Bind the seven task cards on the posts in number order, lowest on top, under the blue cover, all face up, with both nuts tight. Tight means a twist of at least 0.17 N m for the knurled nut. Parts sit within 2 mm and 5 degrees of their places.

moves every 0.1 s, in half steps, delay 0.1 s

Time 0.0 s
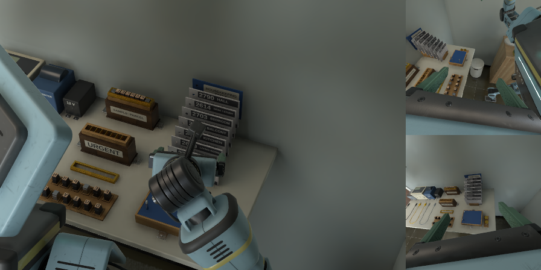C545 R498720458509555583599502488110e533750385 L390738485582555483470514406110e303771499

hold
B502498500
B508491500
B515483500
B521476500
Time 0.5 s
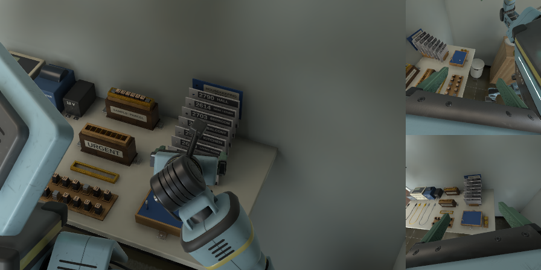C545 R501720460509555583599501488110e537750388 L393737487582555483470515406110e307771501

B525472500
B526470500
B525471500
B521476500
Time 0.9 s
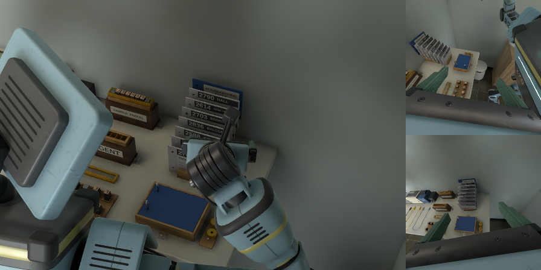C545 R515720468509555583599502488110e548750394 L407738495582555483470514406110e318771508

B515483500
B508491500
hold
hold
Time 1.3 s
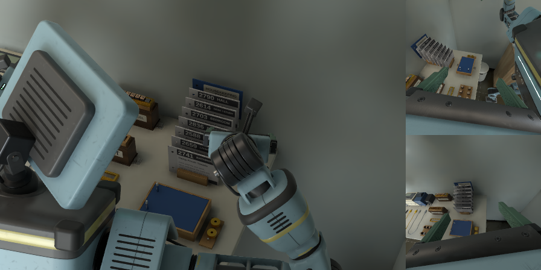C545 R523720472509555583599502488110e557750399 L415738499582555483470514406110e327771513

hold
hold
hold
hold
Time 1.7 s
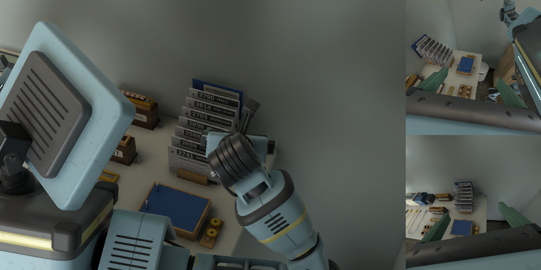C545 R522720472509555583599502488110e557750399 L414738499582555483470514406110e327771513

hold
hold
R502510501e500510503 L502510501e494506501
R500526503e501526506 L500526503e489518502
R500542503e502540511 L499540502e488532503
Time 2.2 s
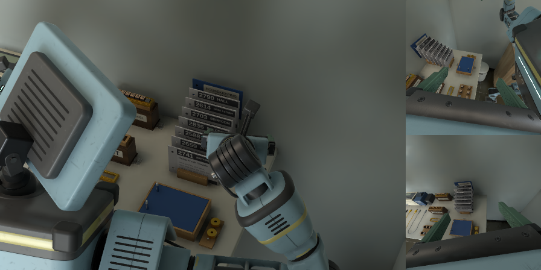C545 R522722472509555583599502488110e557751400 L415740499582555483470514406110e327771513

R500550500e502552514 L500548500498500499500e489542502
R500552500500500500500e501556516 L500554500e489544502
R500546500e502548511 L500548500500500500500e492540504
R500544500e501544508 L500542500e496538505
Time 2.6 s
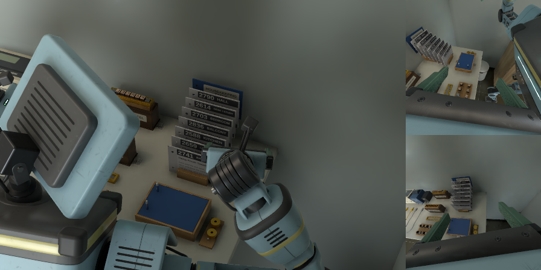C545 R522733472509555583599502488110e558762402 L414751499582555482470514405110e324780513

R500538500e501540508 L500538500e498534506
R500538500e501540508 L500538500e495534506
R500532497e501534506 L500532497e498530509
R500520497e500520503 L500518497e500516507
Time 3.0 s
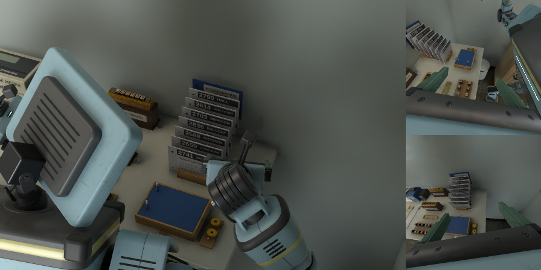C545 R522742472509555583599502488110e558774405 L414760499582555482470514405110e323790515

L500504497503500500500
hold
R500500500 L500502500500500500500
hold
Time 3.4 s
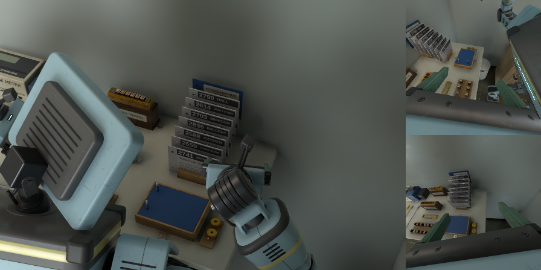C545 R522743472509555583599502488110e558774405 L414760499582555483470515406110e323790515

hold
R502508521489484502460
R505518544475466504460
R509526564471452506460
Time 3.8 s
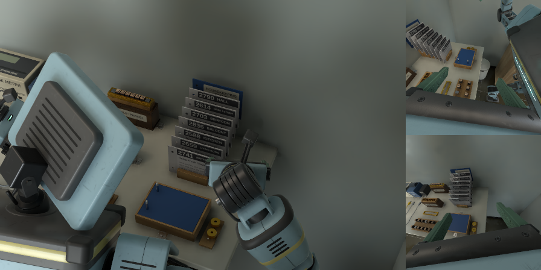C545 R522744475502560580600502496095e558774404 L414761499582555483470515406110e323790515

R511532576472444507460
R511538578480442510460
R511540576489444514460
R513544572500450517471
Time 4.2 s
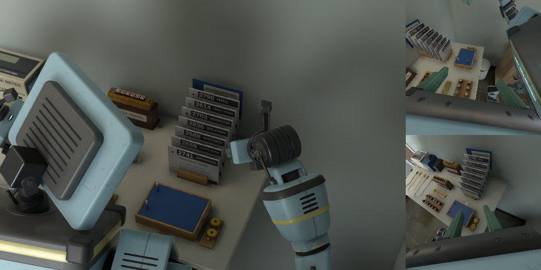C545 R525753493464573559591512540030e557762402 L414761499582555483470515406110e323790515

R513546570507456518500
R511548566511460518500
R509550564514462518500
R509556564517466518500
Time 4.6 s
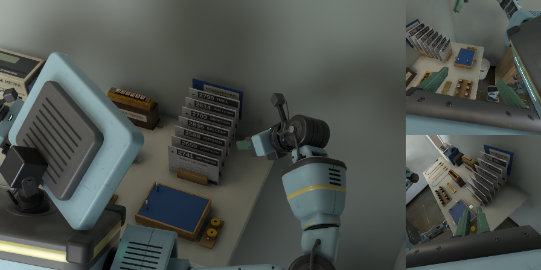C545 R528762506441565549574519564015e556754405 L414761499582555483470515406110e323790515

R508558563520468517500
R506562562524470518500e492480577
R502566564527472520500e486480592
R498568569530474520500e482496604
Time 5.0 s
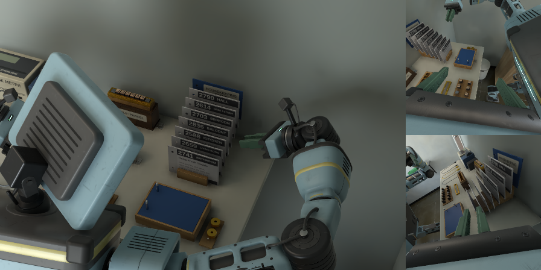C545 R529776520423549541554516583015e555747420 L414761499582555483470515406110e323790515

R495566566533478520500e482518611
R494556555531484518500e484534591
R493540542525490514500
R496520522514494508500
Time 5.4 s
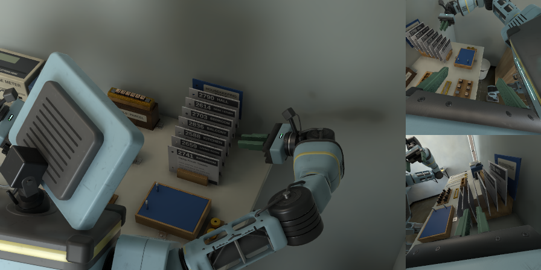C545 R528789533411529536539503592015e551750442 L414761499582555483470514406110e323790515

R498508506
hold
hold
R484510511
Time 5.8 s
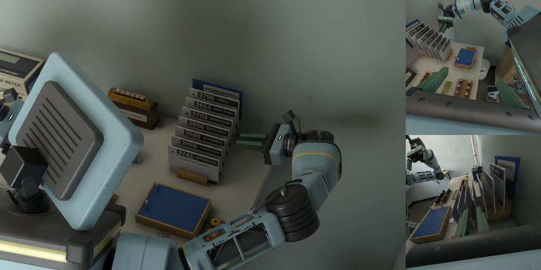C545 R528791535410526536537500593015e550753447 L414761499582555483470515406110e323790515

R469518522500502500500
R460518523
R461514518
R465510514
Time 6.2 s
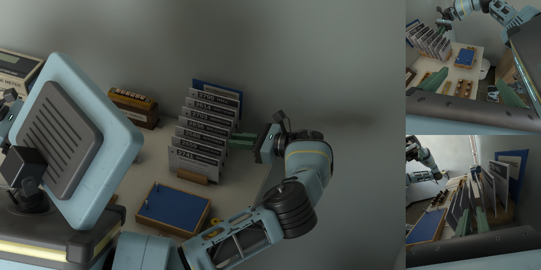C545 R521794539410526536537500593015e549754449 L414761499582555483470514406110e323790515

R472508511
R484506505
hold
R500500500
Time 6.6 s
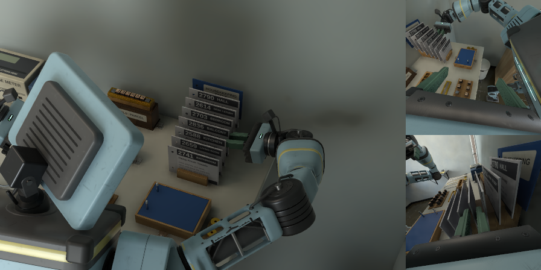C545 R516796541410526536537500593015e548754451 L414761499582555483470515406110e323790515

R500500500500500500485
hold
hold
R500500500
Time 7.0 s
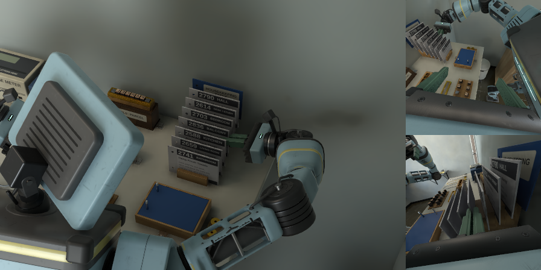C545 R516796541410526536538500593002e548754451 L414761499582555483470515406110e323790515

hold
hold
R501476498
R501448498
R498416499
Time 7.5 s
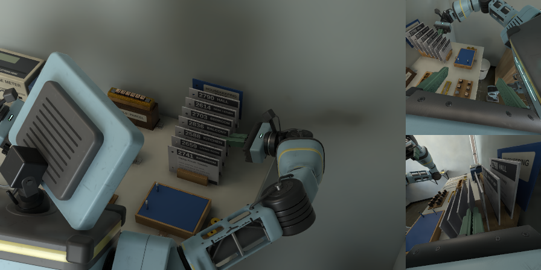C545 R516792541410526536538500593002e548751450 L415761499582555483470514406110e323790515

R497398498
R496396492493500502500
R493412482484500505500
R486460465467500510500
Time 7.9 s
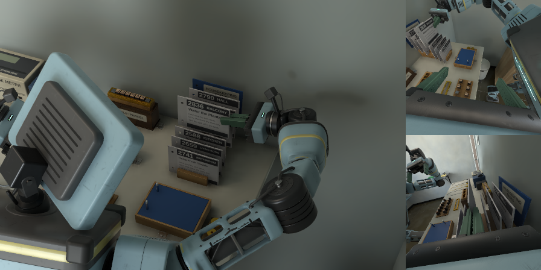C545 R516774540410526536538502593002e547745446 L414761499582555483470515406110e323790515

R478510449451500516500
R479534442444500521500
R477538440443500520500e508496473
R476540439443502520500e506494475
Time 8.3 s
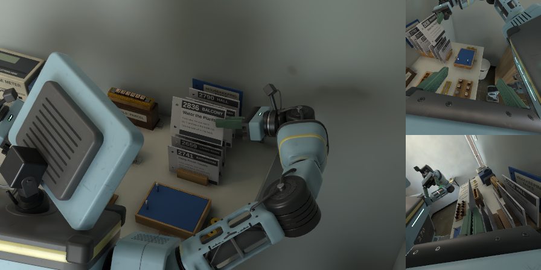C545 R512772530408526528536536586002e548741441 L414761499582555483470514406110e323790515

R476540439443502520500e508500473
R476542439443502520500
R476544439443500520500
R477548438444502518500
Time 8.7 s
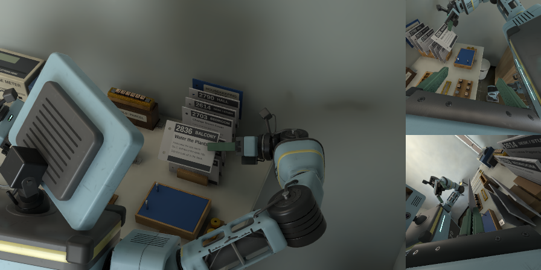C545 R506781517404522519529574561002e550741434 L414761499582555483470514406110e323791515

R477550438444502518500
R475552436444502518500e506506485
R476552439444504518500e505506486
R480546450454504515500e504508491
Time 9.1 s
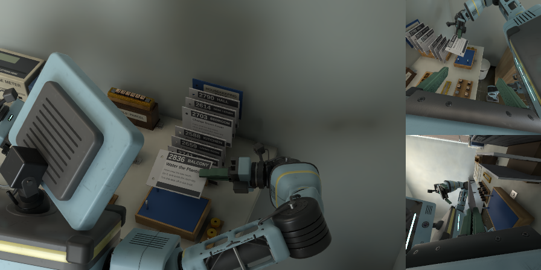C545 R501792503402514513517596523002e552743430 L414761499582555483470515406110e323790515

R485534464466502512500
R492518481481500506500
hold
hold
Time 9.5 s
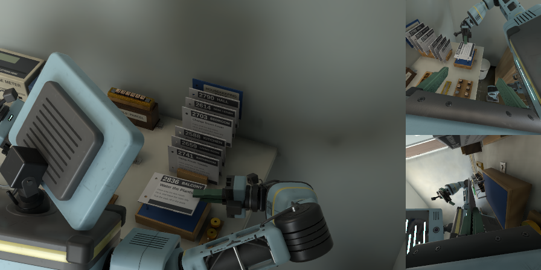C545 R497799494401509512509600496002e553745428 L414761499582555483470515406110e323790515

hold
R500510500501500498500
R502518501502502497500
R502520501
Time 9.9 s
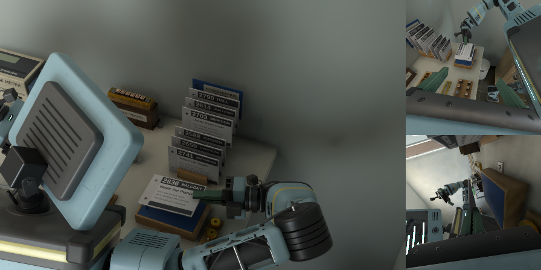C545 R497801494401510512510599497002e553745429 L414761499582555483470515406110e323790515

R500518500
R500520500
R500524500500500497500
R499526502
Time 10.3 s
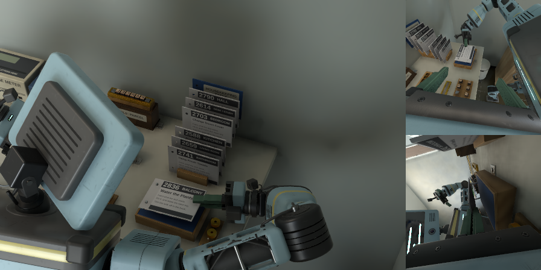C545 R497805494401511513510599497002e553747430 L414761499582555483470515406110e323790515

R499524502500500497500
R500514500
hold
R500500500
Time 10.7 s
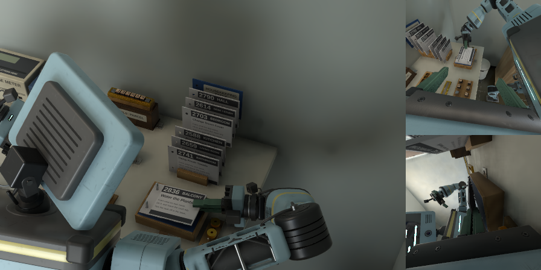C545 R497809495402512513512599497002e553749432 L414761499582555483470515406110e323790515

hold
R500500500500500500510
R500500500500500500507
hold
hold
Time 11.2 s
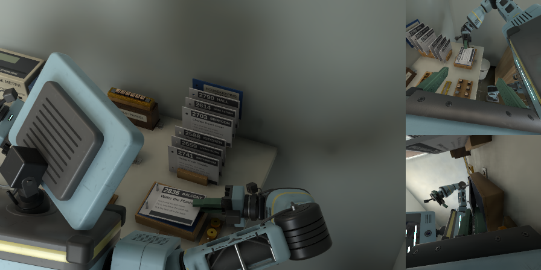C545 R497809495402512513512599497008e553749432 L414761499582555483470515406110e323790515

R503500500
R520498497
R536494495
R546490495e500496493
R546490495
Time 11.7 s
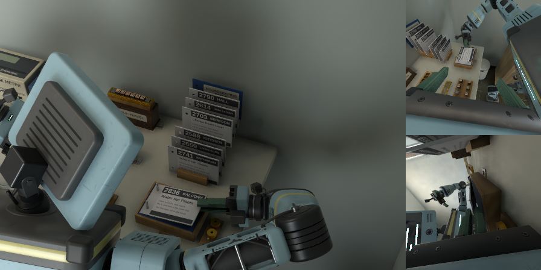C545 R501809494402512513512599497008e554749430 L414761499582555483470515406110e323790515

R528492496
hold
hold
hold
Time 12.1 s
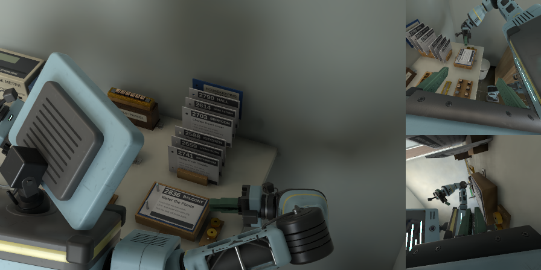C545 R508807493402512513512599497008e554749429 L414761499582555483470515406110e323790515

hold
R508492519514500495507
R520482540527498490500
R528476556541498486500
R534472568549500482500
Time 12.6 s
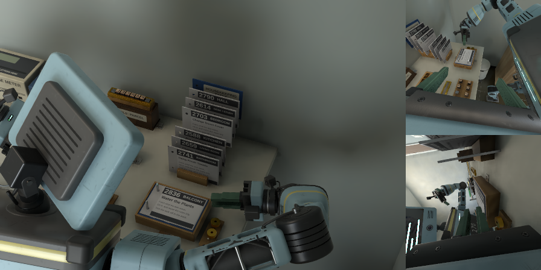C545 R510805497402515514516599507015e554749431 L414761499582555483470515406110e323790515

R535468574553500480500
R534466575556498479500
R532468577554498481500e486496542
R531468578554500481500
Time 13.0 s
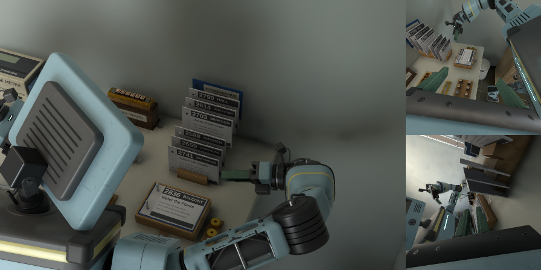C545 R517798513405523519529585544015e552749437 L414761499582555483470515406110e323790515

R528468579554500481500
R528470579553500480500
R528470579553500480500
R527470580554500481500
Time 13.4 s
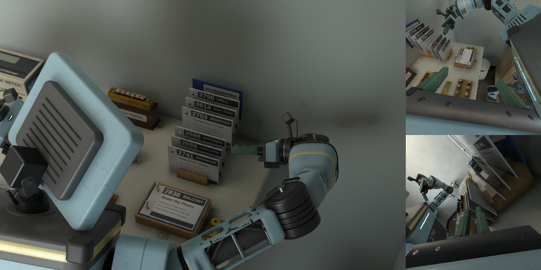C545 R525791532409528530540551576015e548750450 L414761499582555483470515406110e323790515

R526470579554500481500
R525470576552500481500
R522474564544500485500
R515482546531500488500
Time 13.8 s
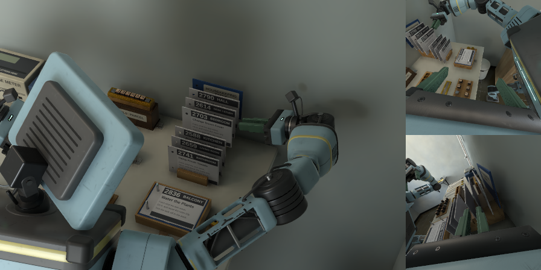C545 R530785547412527539544515589015e543754459 L414761499582555483470515406110e323790515

R509490524516500495500
R504496508506500499500
R502500501
hold
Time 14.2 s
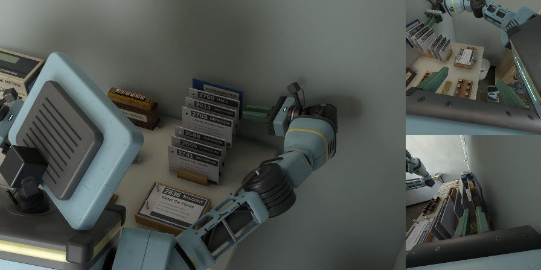C545 R532782554413526542544500590015e540758466 L414761499582555483470515406110e323790515

hold
hold
R477506510
R454514521
R454514521
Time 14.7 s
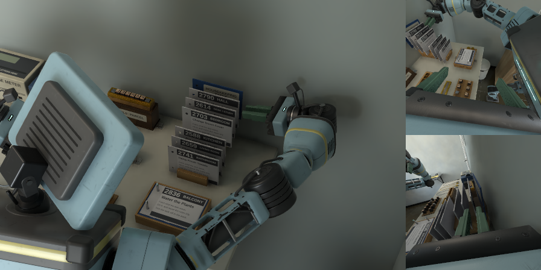C545 R531783555413526542544500590015e540758465 L415761499582555483470515406110e323790515

R468510516
R484504508
hold
hold
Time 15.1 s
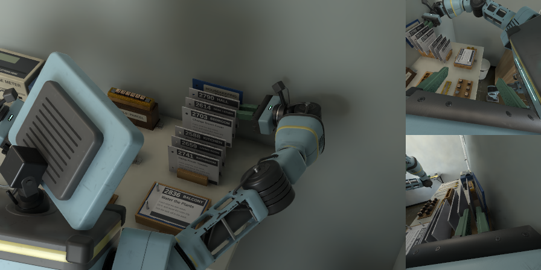C545 R523785558413526542543500590015e539756466 L414761499582555483470514406110e323790515

R500500500500500500485
hold
hold
R500500500
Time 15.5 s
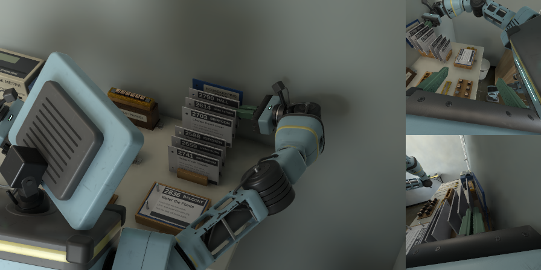C545 R523785558413526542543499590003e539757466 L414761499582555483470514406110e323790515

hold
hold
R515482494
R531458488
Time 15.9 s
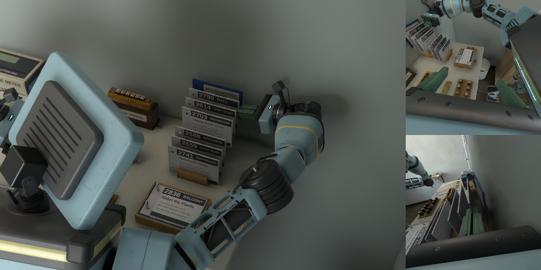C545 R523785558412526541542499591002e538757467 L415761499582555483470514406110e323790515

R532418487
R520392490
R503386492496502502500
R488402486488500503500
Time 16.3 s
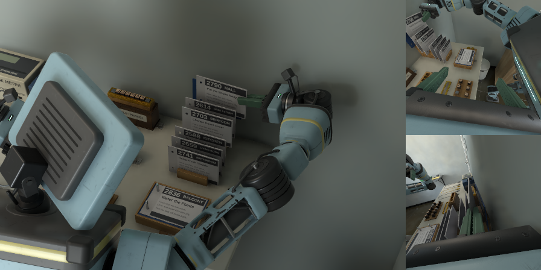C545 R528769556413526542544500590002e538752466 L415761499582555483470515406110e323790515

R475454466473498510500
R471510446461498516500
R465542434454498518500
R459550424447496520500e528480439
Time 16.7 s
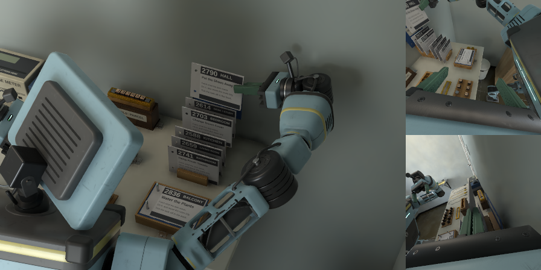C545 R524759549411527537542520588002e539743459 L414761499582555483470515406110e323790515

R456556419443496522500e524486445
R455558416442496521500
R456560415442496521500
R459564414442498521500
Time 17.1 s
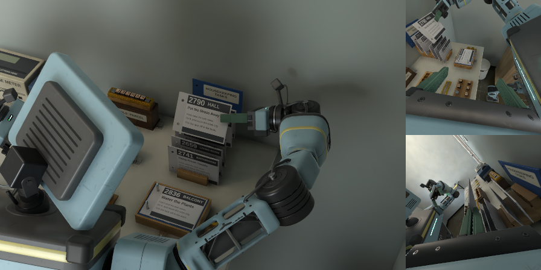C545 R514771532406525524534560572002e545740446 L414761499582555483470514406110e323791515

R460568413440500520500
R462570411440502520500
R463572412441504518500
R465574414442504517500e514514461
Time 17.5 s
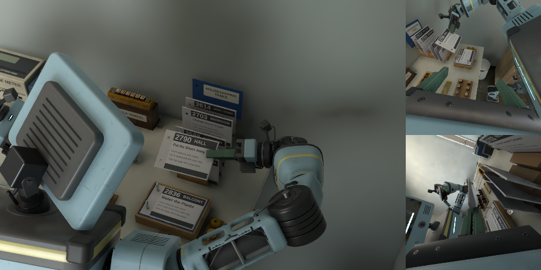C545 R505785513403518515522590538002e550743435 L414761499582555483470515406110e323790515

R469566424451504516500e510512473
R478548443463502512500
R486528465477500508500
R494514485489500502500
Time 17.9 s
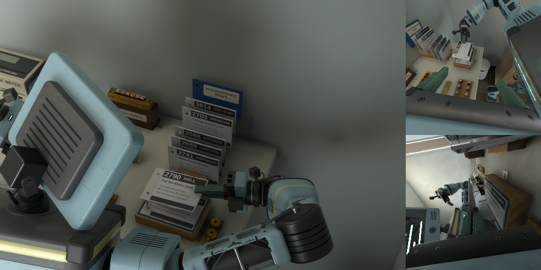C545 R498799496401511513511599502002e553746428 L414761499582555483470515406110e323790515

R500504497
hold
hold
R500502503
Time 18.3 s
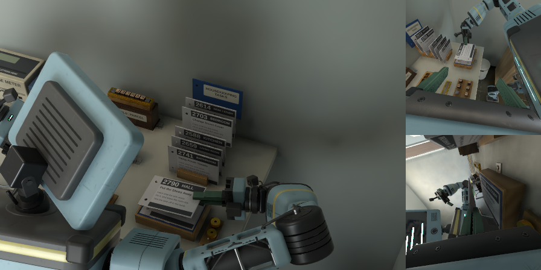C545 R497801494401511513510599497002e553746428 L414761499582555483470515406110e323790515

R502506504503502500500
R502510504
R502514501
R500520500
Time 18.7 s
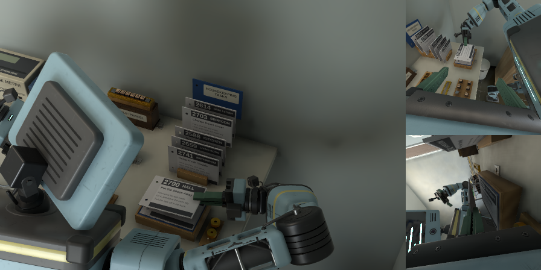C545 R498803495401511513510599498002e554747428 L414761499582555483470515406110e323790515

R500524500
R500526500
R500524500
R500514500
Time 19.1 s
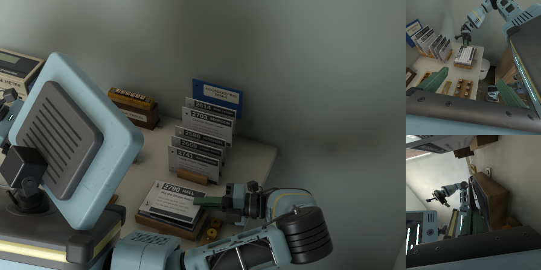C545 R498808495401511513510599498002e554750430 L414761499582555483470515406110e323790515

hold
hold
R500500500500500500510
R500500500500500500507
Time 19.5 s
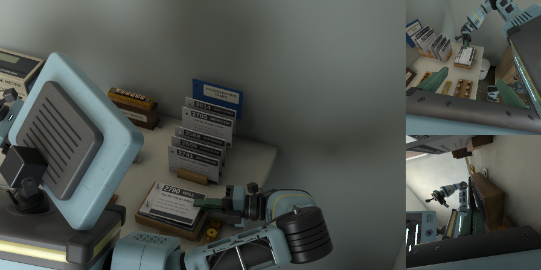C545 R498809495402511513511599498009e554750431 L414761499582555483470515406110e323790515

hold
hold
R503498500
R518498499
R535496496
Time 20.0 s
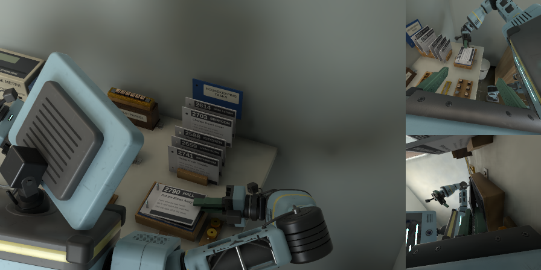C545 R498809495402511513511599498008e554750431 L414761499582555483470515406110e323790515

R546492495
R548490493e500494490
R529492494e500496497
hold
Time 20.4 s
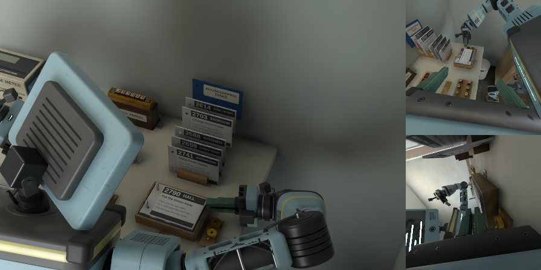C545 R508807494402511514511599498008e555750428 L414761499582555483470515406110e323790515

R500500500
hold
R500498503503500500507
R504490511518498493500
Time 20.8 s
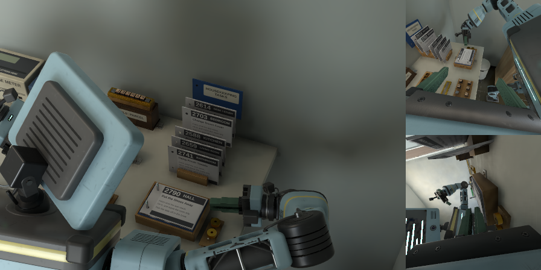C545 R508807494402511514511599498008e555750428 L414761499582555483470515406110e323790515

R513482520537498488500
R517478528550496483500
R518478533557496480500
R516482535560498480500
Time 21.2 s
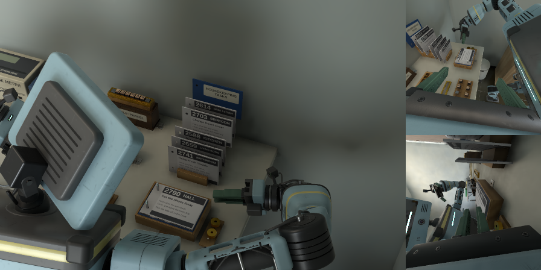C545 R512802499403518516522592533015e555751426 L414761499582555483470515406110e323790515

R516488535560498480500
R514492535560496480500
R512496537560496480500e500504507
R514502538560498480500
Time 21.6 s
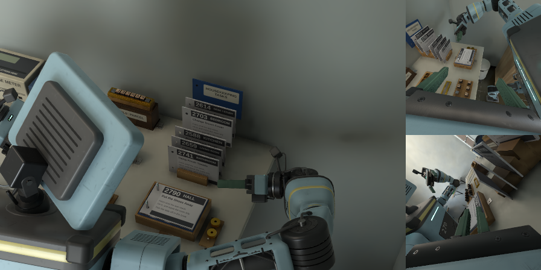C545 R514800506405523522532568566015e556753426 L414761499582555483470515406110e323790515

R514504538560498480500
R512508537560498480500
R511510538557498480500
R509510534552498481500
